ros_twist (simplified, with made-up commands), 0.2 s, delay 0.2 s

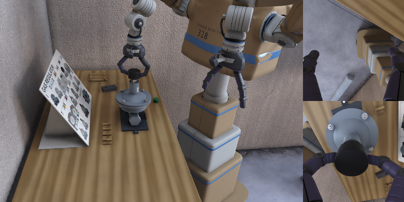R 430 -143 222, 0 -1 -100, 66 -75 0, 44, tips 0 -34 132, 0 27 129. L 398 295 321, 0 0 -100, 0 -100 0, 126, tips 0 75 146, 0 -74 147. Base. Camera 1068 724 714, -57 -66 -49, -77 63 5

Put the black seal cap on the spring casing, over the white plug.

right_twist: {linear: {x: -0.002, y: -0.003, z: -0.021}, angular: {x: 0.00, y: 0.00, z: 0.00}}
right_gripper: {position: 0.030}
right_thumb: {thumb_x: 0.000, thumb_y: 0.000, thumb_z: 0.000}
right_index: {index_x: 0.000, index_y: 0.000, index_z: 0.000}
left_twist: {linear: {x: 0.000, y: 0.000, z: 0.000}, angular: {x: 0.00, y: 0.00, z: 0.00}}
left_gripper: {position: 0.126}
left_thumb: {thumb_x: 0.000, thumb_y: 0.000, thumb_z: 0.000}
left_index: {index_x: 0.000, index_y: 0.000, index_z: 0.000}
cmd_vel: {linear: {x: 0.000, y: 0.000}, angular: {z: 0.00}}
